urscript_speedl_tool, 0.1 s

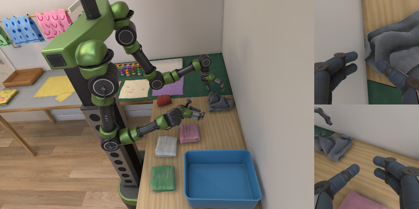R 104 886 871, 82 50 29, 39 -10 -92, 23, tips 0 -21 145, 12 19 147, -12 20 147. L 268 952 1121, 58 70 -42, -68 70 22, 30, tips 0 24 145, 12 -23 147, -12 -23 147. Base. Camera 1062, -11 66 74, 99 17 0

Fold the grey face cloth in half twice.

speedl(in_tool([0.000, -0.062, 0.040, 0.09, 0.02, 0.12]), a=5) # right
rq_move(205) # right
set_thumb([0.000, 0.000, 0.000]) # right
set_index([0.000, 0.000, 0.000]) # right
set_middle([0.000, 0.000, 0.000]) # right
speedl(in_tool([-0.016, -0.010, 0.018, -0.08, 0.11, 0.60]), a=5) # left
rq_move(194) # left
set_thumb([0.000, 0.000, 0.000]) # left
set_index([0.000, 0.000, 0.000]) # left
set_middle([0.000, 0.000, 0.000]) # left
set_base([0.000, 0.000, 0.00])
